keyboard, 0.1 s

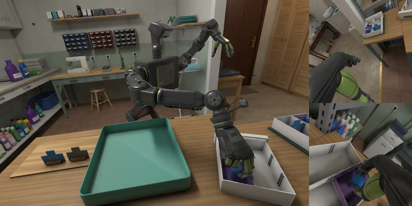R 232 400 335, 4 100 0, 26 -1 -96, 25, tips 14 27 124, 24 68 125, 6 67 125, -10 43 56, -22 42 51. L 446 153 1032, 0 100 0, -64 0 77, 96, tips 15 12 123, 21 -106 124, 4 -106 125, -13 -107 122, -28 -104 102. Base. Camera 465, -3 42 91, 100 8 0

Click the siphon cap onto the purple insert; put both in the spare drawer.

R> a1 r1 x15 thumb -2 -15 8 index 2 9 3 middle 1 8 4
